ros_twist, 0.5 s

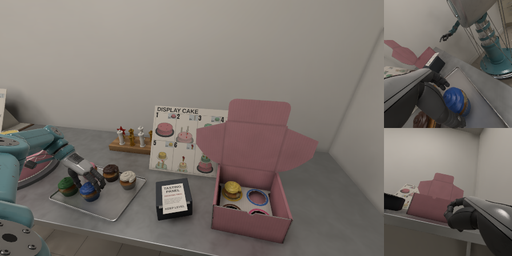R 384 -10 867, 42 75 -51, 69 10 71, 0, tips 33 78 95, 29 110 121, 5 40 64. L 260 658 910, 4 -7 -100, -42 90 -8, 78, tips 15 0 125, 21 -93 126, 4 -93 125. Base. Head 39 28. Camera 133 58 1408, 69 56 -46, 63 -77 0

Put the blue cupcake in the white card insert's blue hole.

right_twist: {linear: {x: 0.000, y: 0.000, z: 0.000}, angular: {x: 0.00, y: 0.00, z: 0.00}}
right_gripper: {position: 0.000}
right_thumb: {thumb_x: 0.000, thumb_y: 0.000, thumb_z: 0.000}
right_index: {index_x: 0.000, index_y: 0.000, index_z: 0.000}
right_middle: {middle_x: 0.000, middle_y: 0.000, middle_z: 0.000}
left_twist: {linear: {x: 0.000, y: 0.000, z: -0.025}, angular: {x: 0.00, y: 0.00, z: 0.00}}
left_gripper: {position: 0.077}
left_thumb: {thumb_x: 0.000, thumb_y: 0.000, thumb_z: 0.000}
left_index: {index_x: 0.000, index_y: 0.000, index_z: 0.000}
left_middle: {middle_x: 0.000, middle_y: 0.003, middle_z: 0.000}
cmd_vel: {linear: {x: 0.000, y: 0.000}, angular: {z: 0.000}}
head: {pan: 0.00, tilt: 0.00}
